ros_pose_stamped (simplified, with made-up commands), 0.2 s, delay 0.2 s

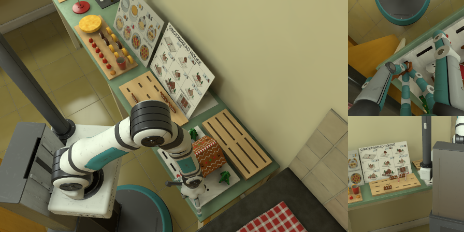R 435 70 59, 1 -2 -100, 78 62 0, 4, tips 0 -11 147, 90 -30 145, 6 8 146, -6 7 146, -90 -29 145. Base. Camera 463 -302 1370, -9 50 -86, 99 9 -6
pose: {position: {x: 0.4354, y: 0.0703, z: 0.0586}, orientation: {x: 0.435, y: 0.901, z: -0.006, w: 0.009}}
gripper: {position: 0.0038}
thumb: {thumb_x: 0.0000, thumb_y: -0.0107, thumb_z: 0.1466}
index: {index_x: 0.0903, index_y: -0.0296, index_z: 0.1450}
middle: {middle_x: 0.0063, middle_y: 0.0076, middle_z: 0.1462}
ring: {ring_x: -0.0059, ring_y: 0.0069, ring_z: 0.1461}
little: {little_x: -0.0896, little_y: -0.0293, little_z: 0.1450}
base: {forward: 0.0000, left: 0.0000, turn_left: 0.000}

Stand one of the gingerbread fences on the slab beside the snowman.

pose: {position: {x: 0.4359, y: 0.0703, z: 0.0556}, orientation: {x: 0.422, y: 0.906, z: -0.026, w: 0.011}}
gripper: {position: 0.0000}
thumb: {thumb_x: 0.0010, thumb_y: 0.0007, thumb_z: 0.1402}
index: {index_x: 0.0902, index_y: -0.0297, index_z: 0.1451}
middle: {middle_x: -0.0001, middle_y: -0.0006, middle_z: 0.1405}
ring: {ring_x: -0.0003, ring_y: -0.0045, ring_z: 0.1388}
little: {little_x: -0.0903, little_y: -0.0293, little_z: 0.1444}
base: {forward: -0.0001, left: 0.0002, turn_left: 0.000}
